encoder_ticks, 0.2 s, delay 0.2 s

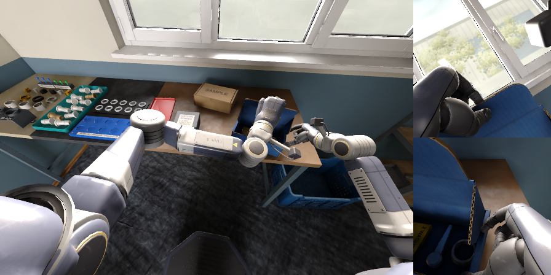R joints 70 53 -76 96 54 -54 46, 568 -258 87, 20 53 -82, 95 -32 3, 44, tips 18 6 125, 17 87 125, 7 43 67, -10 41 60, -21 40 54. L joints 0 74 -96 87 -25 -70 102, 572 -165 231, 81 -31 -50, -48 14 -86, 0, tips 16 -45 123, 16 -56 125, 7 -45 63, -11 -43 56, -22 -42 51. Torso joints 502. Base. Head 10 50. Camera 106 12 579, 63 11 -77, 17 -99 0
2841,2650,1184,3137,2663,1428,2573,44,18,6,125,17,87,125,7,43,67,-10,41,60,-21,40,54,2046,2894,960,3040,1762,1246,3204,0,16,-45,123,16,-56,125,7,-45,63,-11,-43,56,-22,-42,51,502,0,0,2048,2161,2618

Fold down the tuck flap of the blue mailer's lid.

2832,2653,1181,3123,2674,1421,2568,42,15,8,125,16,85,125,7,43,72,-10,41,63,-21,39,57,2025,2833,853,2944,1474,1167,3389,0,20,-76,104,24,-18,100,7,-45,63,-10,-42,56,-22,-42,51,500,0,0,2048,2160,2618
